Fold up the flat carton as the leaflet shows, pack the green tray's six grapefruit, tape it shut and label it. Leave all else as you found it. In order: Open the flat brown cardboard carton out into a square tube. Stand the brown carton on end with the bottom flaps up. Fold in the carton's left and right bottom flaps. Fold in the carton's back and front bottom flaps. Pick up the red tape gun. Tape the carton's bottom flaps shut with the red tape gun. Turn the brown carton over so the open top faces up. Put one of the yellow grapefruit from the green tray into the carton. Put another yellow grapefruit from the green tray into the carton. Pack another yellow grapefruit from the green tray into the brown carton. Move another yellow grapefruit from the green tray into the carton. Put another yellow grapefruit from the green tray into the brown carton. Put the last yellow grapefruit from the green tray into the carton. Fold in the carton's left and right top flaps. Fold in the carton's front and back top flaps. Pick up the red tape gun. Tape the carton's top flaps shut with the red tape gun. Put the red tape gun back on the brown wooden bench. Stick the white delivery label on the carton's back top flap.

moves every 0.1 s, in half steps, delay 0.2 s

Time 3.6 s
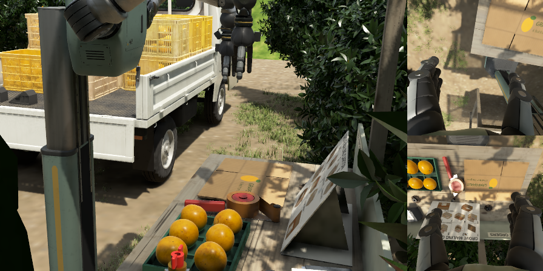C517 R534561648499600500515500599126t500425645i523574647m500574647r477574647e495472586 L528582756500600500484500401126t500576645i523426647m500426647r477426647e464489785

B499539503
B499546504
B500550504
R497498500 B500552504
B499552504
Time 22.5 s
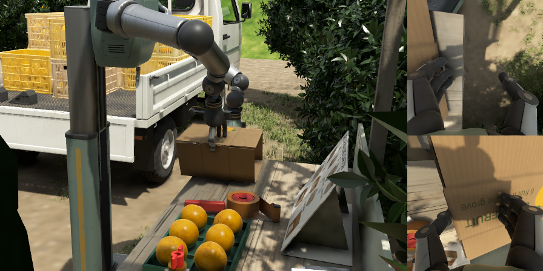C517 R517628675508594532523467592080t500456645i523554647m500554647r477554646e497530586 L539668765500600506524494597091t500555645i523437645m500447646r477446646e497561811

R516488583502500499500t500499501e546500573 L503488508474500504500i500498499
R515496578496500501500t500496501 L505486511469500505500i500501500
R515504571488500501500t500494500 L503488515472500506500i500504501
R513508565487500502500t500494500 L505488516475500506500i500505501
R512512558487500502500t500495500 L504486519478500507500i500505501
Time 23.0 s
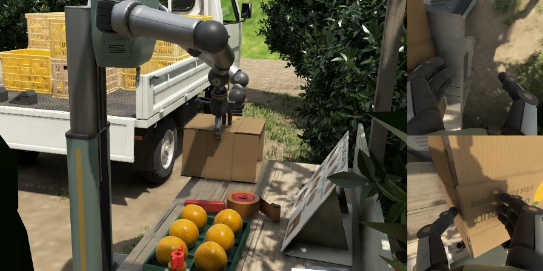C517 R523625697508594534523466591081t500455646i523554647m500554647r477554647e510530606 L540667767495599485524516596091t500555644i523436645m500447646r477446646e492558818

R509512543491500501500t500496500 L506466525484500505500i500504500
R503506520496500501500t500497499 L510426540491500501500i500503500
R498502504t500498499 L511394549i500503500
R497502500t500498499 L509382553e489434535
R500502503499500498500 L509382553i500502500
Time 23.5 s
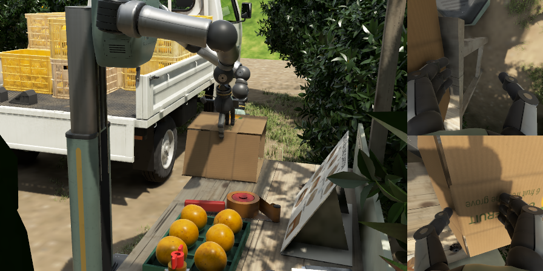C517 R526628709506597525523475594090t500445645i523553647m500553647r477553647e514531621 L543655776492595470523531592091t500556645i523444646m500447646r477447646e489549825

R500504507497500500500 L509386550
R500504510t500501501 L507398530507500500500e498452514
R500506510498500501500 L495428484518500497500e510466503
R501508512496500501500 L483458436528500494500e531480488
R502510513496500501500 L473484396539500492500e564492463
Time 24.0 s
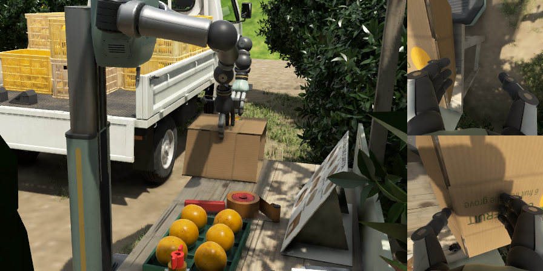C517 R526628711505597523523476594092t500444645i523553647m500553647r477553647e515531625 L545626787493596474523527593091t500555645i523446646m500447646r477447646e486534832

R503512515496500501500t500502500 L472502384542500489500e596490438
R503514518494500502500 L475512394539500492500e611490414
R504514519494500502500t500502500i500498500m500498500r500498500 L483522433528500494500e588488423
R504516519493500500500t500501500e501502546 L493542480515500497500e543488461
R520502510493500490500m500497500r500497500e502488533 L498544511e513494488
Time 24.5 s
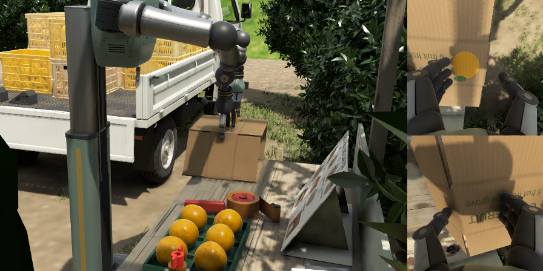C517 R527631716504598519524480595092t500445645i523554646m500555646r477555646e516533635 L539624762501600507525493597091t500555645i523446646m500447646r477447646e508531815

R556470491496498468500i500498501e506468501 L498522514e498498501
R574454459499494451500i500499500m500499500r500499500e504458462
R561460414500492443500e497462425
R532480385501492444500m500501500r500501500e489480397 L499498491500500500500m500501500
R505502375501494447500i500501500e480500391 L498498494
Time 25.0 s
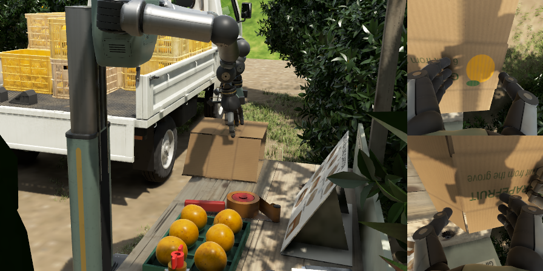C517 R540627712529594516515479597089t500446645i523552647m500552646r477552646e516525630 L539632764502599511524489596091t500555645i523446646m500447646r477447646e509530814

R485516392500496456500e478510409 L496496495
R477520421501496467500e477516428 L495490489e509488489
R477520448501496477500e478522442 L493486483r500500501e515480484
R479520454500498480500e486508468 L493484480e517480483
R479520454500498480500e504486505 L493484478e517482483
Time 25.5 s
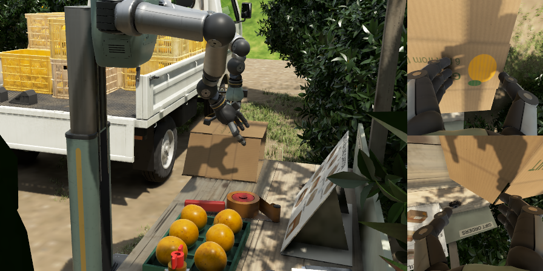C517 R540629685563576519501475597089t500446645i523553647m500553646r477553646e510527606 L539630761502599511524489596090t500555645i523446646m500447646r477447646e511527813

R478518464500498483500e498508497 L495486479e517484483
R480516475501498487500e473558460 L493490483e515486487
R479518478502498489500e452594438 L494490482e511490485
R482518476502500489500e446598450 L493488480e515494487
R484518475501500487500e451588467 L494490482r500499499
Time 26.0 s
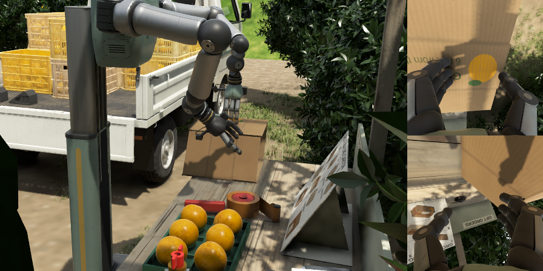C517 R535634676572566520495476597089t500446645i523553647m500553646r477553646e504537598 L537627756502599510524489596090t500555645i523446646m500447646r477448647e514523809

R483516477501498487500e462568486 L495492484
R482518479501498487500e465562493 L494492485r500498499
R477522479501498484500e460566497 L493490480r500498500
R457548475501498477500e438600506 L488486464
R436568470500496470500e405622505 L484480445
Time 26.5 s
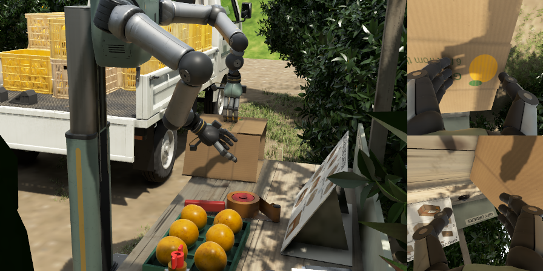C517 R530640669579558521492477597089t500446645i523553647m500553646r477553646e493557593 L536624751502599511524489596090t500555645i523446646m500447646r477447646e516522806

R450548475499498476500e417586499 L482480439
R478516487e458532493 L489482444500500497500
Re483508490 L529478479492502489500
L576470519483506480500r500501500
Re489502491 L595470549476510473500
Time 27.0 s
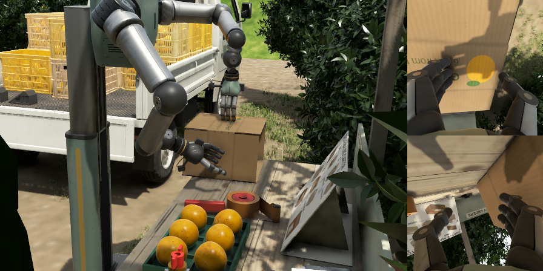C517 R520650663587545522487479597089t500446645i523553647m500553646r477553646e477575593 L534619737504599510524490596090t500555645i523446646m500448646r477446646e521521798

L595480562472512468500
R496498501e487502489 L582498569470512465500
Re485502486 L575516576469512461500
L555538579467512458500
Re489502491 L532558578464512457500
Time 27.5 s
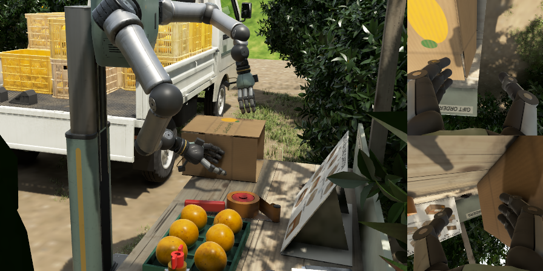C517 R521650664587545522487479597089t500446645i523553647m500553646r477553646e473576590 L559616751530594484533506594090t500555645i523447646m500448646r477447646e499523825

L504576569467512458500
Re487502492 L474590556469512458500
Re484502492 L452596535472510461500
L437596519474510467500
Re487502492 L421596503477510472500
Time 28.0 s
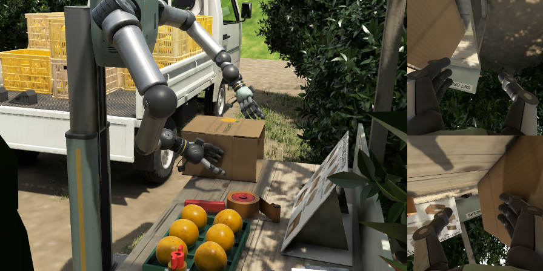C517 R521650664587545522487479597089t500446645i523553647m500553646r477553646e469577588 L563635768556569454547519586090t500555645i523447646m500448646r477447646e479534835

L418590493481508474500
Re488502494 L439562490487504482500e509574469
L470524492
L495500496498500497500
hold
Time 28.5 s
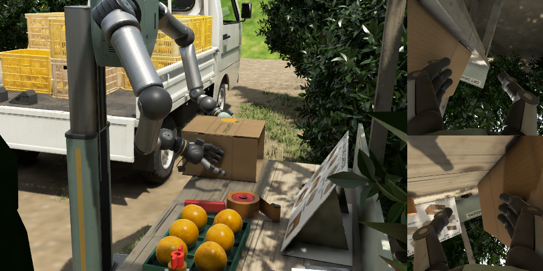C517 R521650664587545522487479597089t500446645i523553647m500553646r477553646e466578587 L546655768565547440558522579090t500555645i523447646m500448646r477447646e480551829

hold
hold
hold
L499496498
R498500497
hold
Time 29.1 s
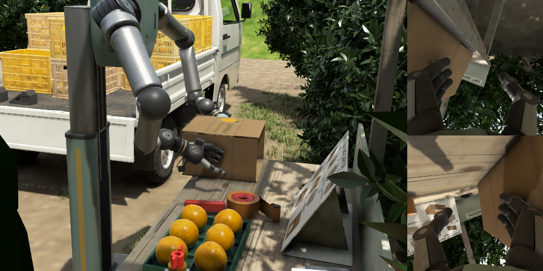C517 R521650664587545522487479597089t500446645i523553647m500553646r477553646e466578587 L546655768565546439558522579090t500555645i523447646m500448646r477447646e480551829

L499498498
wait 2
R500498500498498501500 L490496475500498500500
R502498503500496503500e496496491 L484496455502496499500
R504498509e489504495 L485498456
R502498513e490508503 L490498470
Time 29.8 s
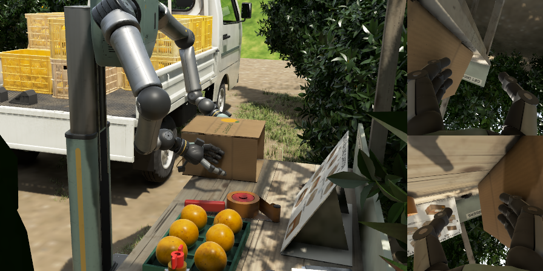C517 R521650664586546522486479597089t500446645i523553647m500553646r477553646e466577586 L545655765565546440557522579090t500555645i523447646m500448646r477447646e480552829

R501498512e491508504 L493498480
R500498507r500503500e489506498 L495498486500500503500i500495500m500497500r500499500
R501486504500500507500r500504500e489494485 L496486488500500507500i500493500m500496500
R501470502503502515500 L501468487503502515500i500492500m500495500r500497500
R504456502507502527500m500503500r500505500 L502456486506502528500i500493499m500495500r500496500
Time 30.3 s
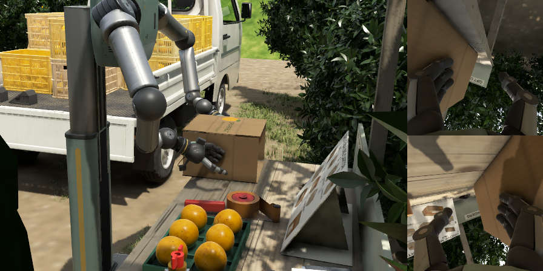C517 R521650665585547523485478596087t500446645i523552647m500551647r477550647e462577584 L544654761566547441556522580088t500556645i523451647m500450647r477449647e480551829

R505452504509502536500 L504452485508502539500i500493499m500495500
R505456504509504536500i500503500m500504500 L502456486510502537500i500493499m500495500r500496500
R504464505509504533500i500504500m500505500r500506499 L501464487508502534500i500492499m500494500r500495500
R504470505508502531500 L501468487506502532500m500494499
R504472505508502531500i500505499m500506499 L502470486508504531500m500493499
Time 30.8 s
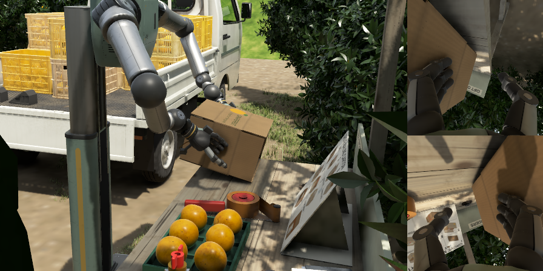C517 R522640664570566526494469595087t500446645i523550647m500551647r477551647e465561572 L545645760549567444550531581089t500555645i523449647m500449647r477449647e478535835

R501476504508502531500i500506499r500506499 L499474486508504531500i500492498r500494499
R502478503508504531500r500507499 L499476486509502533500r500493499
R502478503509504536500i500507499m500507499e546462509 L501476484510502537500i500492498m500492498e551482478
R502480503511502542500e553460515 L503476483512504543500i500492499r500493499
R505484504513504548500i500508499m500508499r500507499 L505478484514504549500r500493499
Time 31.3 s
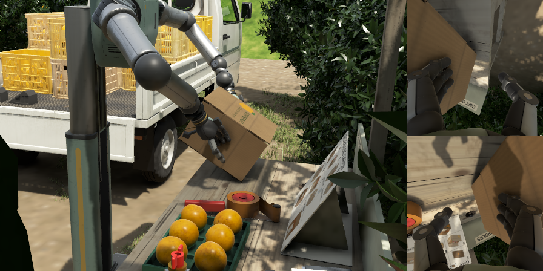C517 R522635664549582531506462592087t500446645i523550647m500551647r477552647e470549568 L546639759526582449541538583089t500555645i523448646m500449647r477449647e484530833

R504490502513504552500 L505484484515504551500i500492499
R502496503513504552500i500508499r500508499 L505488484515504551500i500492499m500492499r500492499
R501500504514504549500i500508499 L504494485517504550500
R501508504513504548500i500508499m500508499r500507499 L502500486517504550500
R504514505513504548500i500508499 L504506485517504550500
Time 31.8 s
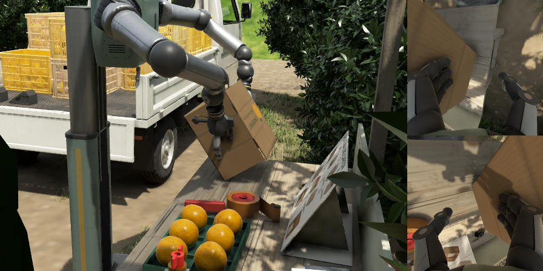C517 R522633662510591541527458586089t500446645i523552647m500552647r477553647e479543572 L547636758485591460526542587090t500555645i523447646m500447646r477448647e506528817

R502520506513504545500t500499500i500508499 L504514485514502547500
R502524506512502541500i500508499 L504518485512502541500r500492498
R500522507510502530500e536514543 L501518484511502532500i500494499e557534351
R499522508506502518500r500505499 L501516484507502520500
R499516508501500509500i500508499r500504499 L499510486504502509500
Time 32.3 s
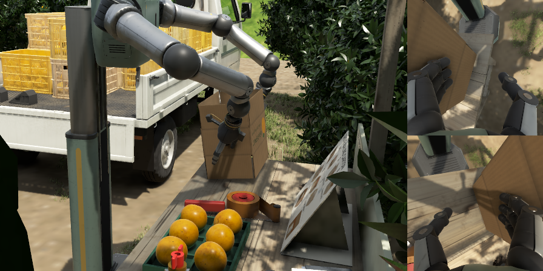C517 R521638662475581553547462580090t500445645i523553646m500554647r477554647e488546581 L549640758449581473511537592091t500555645i523446646m500447646r477447646e526535783

R498508511m500506498 L495504489i500494500r500492499
R495504496 L498500504e505504479
R486502471m500505499r500503499 L507500530e505506476
R484500462498500501500m500502500r500501500 L513498538i500497500m500497500r500497500
R491500474i500496501m500496501r500497501 L507496522i500504500m500504500r500504501
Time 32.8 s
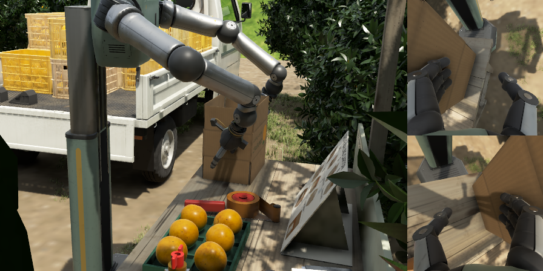C517 R520641661471578555549463579094t500445645i523558646m500557645r477557646e488547581 L550642759443578475509536593095t500555645i523443647m500442646r477442646e528538773

Ri500494501m500495501r500496501 Li500505500m500506501r500506501
Ri500494501m500495501r500496501 Li500505500r500506501
Ri500496500
hold
hold
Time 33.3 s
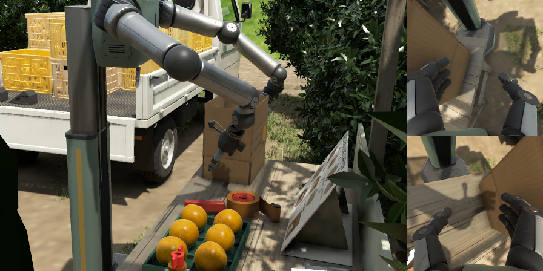C517 R519641656470578555550464579091t500445645i523555647m500554646r477554647e486546579 L552642763443578476509536593092t500555644i523446646m500446647r477446646e528538772

R498498501 L493496500
hold
hold
hold
R480460510t500496500i500504500m500504500r500504500 L486454495t500498500i500504500m500503500r500503500
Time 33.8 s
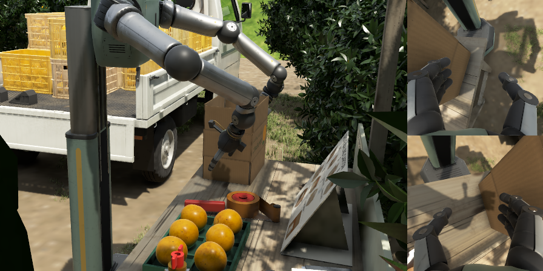C517 R519641656470578555550464579090t500445645i523553646m500553647r477553647e486546579 L551642763443579476509535593091t500555645i523447646m500447647r477447647e528538773

R462420516t500492500i500508500m500508500r500508500 L479408491t500494500i500508500m500507500r500507500
R455406516t500490500i500511500m500511500r500511500 L474388492t500491500i500510500m500510500r500510500e492406570
R454406519t500489500i500511500m500511500r500511500 L471388491t500489500i500511500m500511500r500511500e486412555
R457410519t500488500i500509500m500509500r500509500 L473392490i500511500m500511500r500511500e484416539
R459410518t500493501i500507501m500508500r500508500 L477394489t500493500i500512500m500511500r500511500e483420527
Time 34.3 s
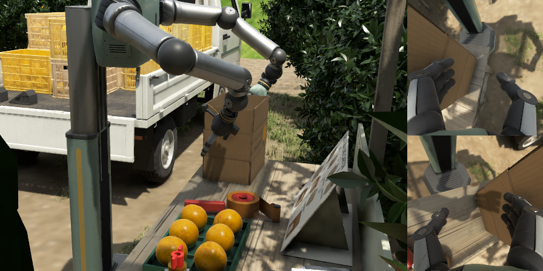C517 R510623660471579554550464579111t500435645i523564647m500564647r477564647e481540572 L547620761444579476509535593074t500548645i523457646m500456647r477456647e525519789

R457410516i500506500m500506500r500506500 L479394488t500494500i500512500m500512500r500512500e481422519
R456408517t500496500r500503500 L477394489t500492500i500512500m500512500r500512500e480418510
R454408519t500497499 L475392489t500491500i500505500m500506500r500506500e478418504
R456410517 L476394491t500489500i500505500m500505500r500505500e477424499
R457410516 L477394489t500488500i500503500m500504500r500504500e475424493
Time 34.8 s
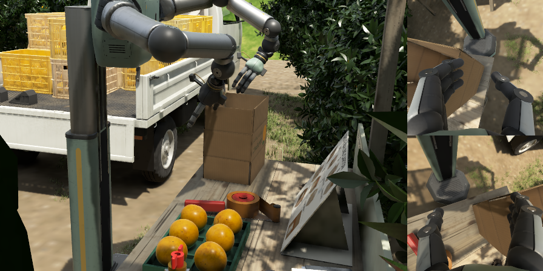C517 R499598665471579554550464579126t500426646i523573647m500573647r477573647e476531566 L542591758443579475509536593048t500538645i523473646m500472647r477472647e518496797

R460416517 L479404491t500498500e476432488
R475450510 L486440495t500491498i500507499m500508499r500508499e489462488
R490484503 Lt500498500i500501500m500501500r500501500
L499498498t500499500m500501500
R501500502 Lt500492498i500503499m500502499r500502499
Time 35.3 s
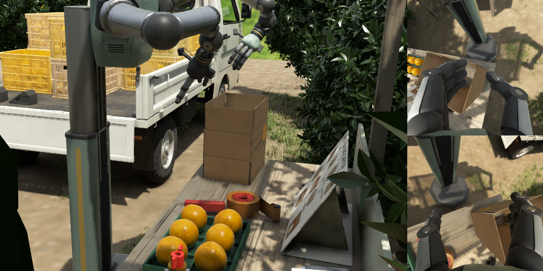C517 R491581668471579554550464579126t500426645i523573647m500573647r477573647e474524565 L538571757443579475509536593031t500527644i523478646m500478646r477479646e512482798

L497500500t500498500i500499500m500498500r500498500 B500501500
B500509500
B501523500
Lt500501501 B502539500
B502549501
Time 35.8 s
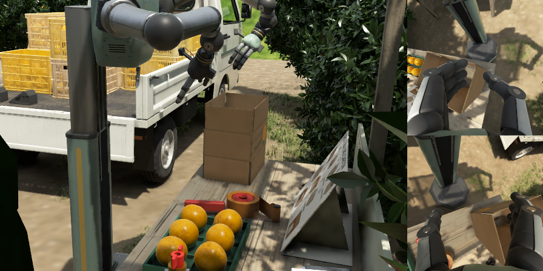C517 R492581670471578555550464579126t500426645i523573647m500573647r477573647e475524569 L538571759443579476509535593031t500525644i523477646m500476646r477476646e513482802

B502552501
L499500508500500500500 B502549501
L495496494 B502538500
B501523500
hold
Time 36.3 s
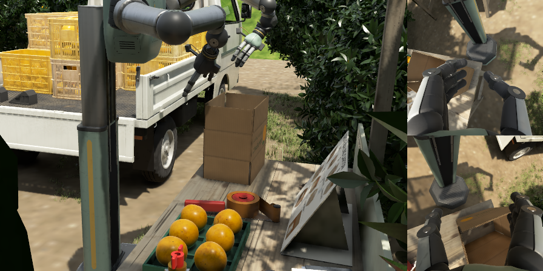C517 R497581700470579553549465580126t500426645i523573647m500573647r477573647e480524595 L543572789443578475508536593032t500526645i523477646m500476646r477476646e517482828

hold
hold
hold
hold
hold
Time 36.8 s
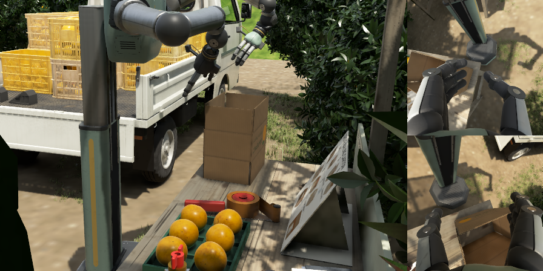C517 R497581698470579554550464579126t500426645i523573647m500573647r477573647e480524596 L543571786443579476509535593032t500526645i523477646m500476646r477476646e518482829

hold
hold
hold
hold
R499502478499496491500 L451500501498484514500e481504531
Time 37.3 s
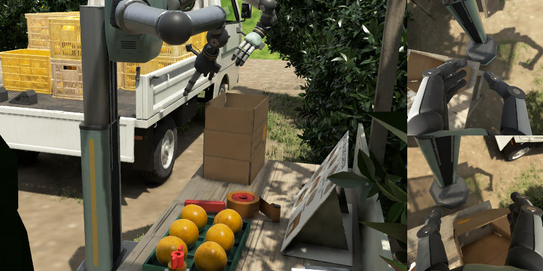C517 R497581700470579554549464579126t500426645i523573647m500573647r477573647e480524596 L543572788443578475508536593032t500526645i523477646m500476646r477476646e517482829

R500504460497492485500 L410502502496468528500e460526574
R507506458497490482500 L404504491498460534500e458552585
R517510463497490482500 L420508472496460535500e465572575
R530514463497492485500 L443514450496458538500e475588560
R538516467497492485500 L471518437496458538500e482584543
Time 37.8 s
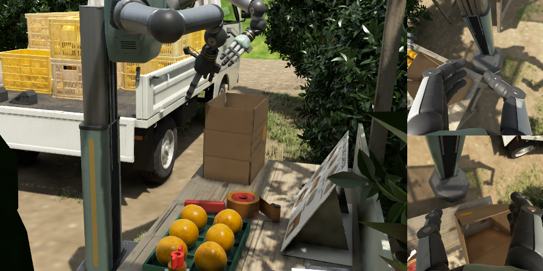C517 R499583690477583550539460583126t500426645i523573647m500573647r477573647e473522593 L524573784436563457475536590032t500526645i523477646m500476646r477476646e508492847

R542516469497492485500 L495524425496458538500
R538516474498492487500 L514530421494458536500
R540516480497492485500 L534538421494458536500
R542514487497494485500 L551544428495458534500
R544514493497492482500 L565552440495460531500
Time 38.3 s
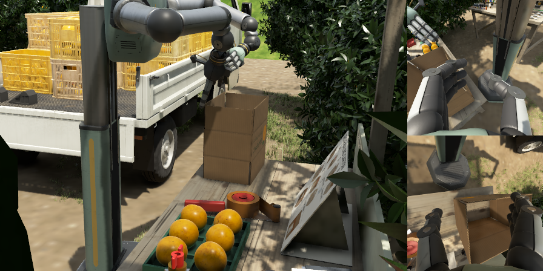C517 R511588683484587547527458587126t500426645i523573647m500573647r477573647e474522593 L525580764439539431433521571032t500526645i523477646m500476646r477476646e507514854

R543514498497490482500 L578558451497462530500
R538512512496490481500 L583558464497466527500
R531508522496490481500 L580556474498470524500
R516502518498494487500 L549536486498482514500
hold
